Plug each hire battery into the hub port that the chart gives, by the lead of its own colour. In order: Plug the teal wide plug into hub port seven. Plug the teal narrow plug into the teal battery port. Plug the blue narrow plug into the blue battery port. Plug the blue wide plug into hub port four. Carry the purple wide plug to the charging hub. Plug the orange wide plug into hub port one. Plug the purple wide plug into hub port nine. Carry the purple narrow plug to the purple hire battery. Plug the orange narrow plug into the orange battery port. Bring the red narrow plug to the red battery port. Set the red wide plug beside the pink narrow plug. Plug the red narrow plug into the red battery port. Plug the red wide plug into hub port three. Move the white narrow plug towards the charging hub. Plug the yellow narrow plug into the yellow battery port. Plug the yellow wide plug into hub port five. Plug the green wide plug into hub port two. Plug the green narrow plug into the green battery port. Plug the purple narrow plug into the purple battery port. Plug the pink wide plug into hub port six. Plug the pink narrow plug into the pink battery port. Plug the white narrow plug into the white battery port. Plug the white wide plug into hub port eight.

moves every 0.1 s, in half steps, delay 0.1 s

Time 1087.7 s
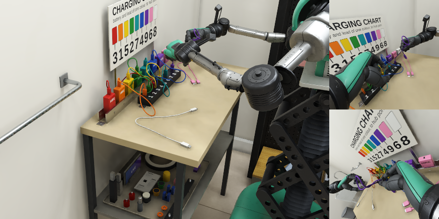C530 R534646636475518405404505526000t517540625i520551626m506545563r490542556l478541551e652643657 L522646592518580557554541426013t515473624i515433625m507457574r490460566l478461559e570615475

R481508476500480500500 L500522546492484473500t500498500i500502500
R479510472500478500500 L503526551493480468500t500495499i501505499m500500499r500500499l501500499
R480508474500478500500 L503526551493480468500t499500500i500501500m500500501r501500500l501500500
R485506476500482500500 L503524551493480468500t500496499i500504499m500499500r500500499l500500499
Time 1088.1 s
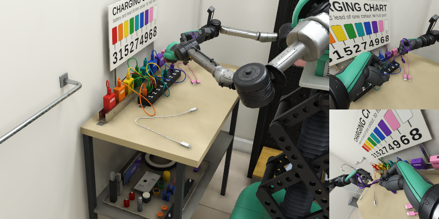C530 R531648631489517402401506512000t517540625i520551626m506545563r490542556l478541551e643641656 L523650602527578556569525432006t515468624i516438625m506457573r490460565l479461559e566617482

R491504484500488500500 L503522551491478469500t500503501i499498501m500499501r500500501l500500501
R496502491 L505524550491480469500
R499498498500498500500 L504522549494480472500m500500501
L502518539495484478500
